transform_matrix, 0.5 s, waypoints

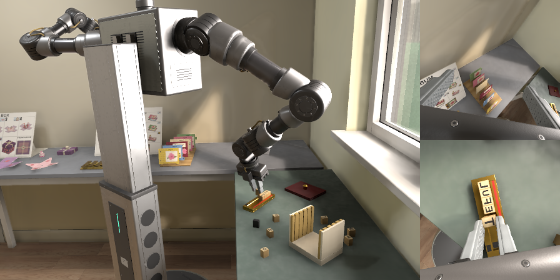R 252 -324 828, 34 -1 -94, -1 -100 0, 20. L 297 534 1374, 74 -29 -60, -24 -96 16, 110. Base. Camera -686 -957 1370, 70 65 -28, 67 -74 -5
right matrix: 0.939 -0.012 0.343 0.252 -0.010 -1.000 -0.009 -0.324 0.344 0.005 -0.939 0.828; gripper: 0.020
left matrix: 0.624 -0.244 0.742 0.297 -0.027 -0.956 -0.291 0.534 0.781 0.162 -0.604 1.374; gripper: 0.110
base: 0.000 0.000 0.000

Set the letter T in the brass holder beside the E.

right matrix: 0.939 -0.024 0.343 0.253 -0.021 -1.000 -0.012 -0.325 0.343 0.004 -0.939 0.802; gripper: 0.000
left matrix: 0.624 -0.244 0.742 0.298 -0.027 -0.956 -0.291 0.534 0.781 0.161 -0.604 1.373
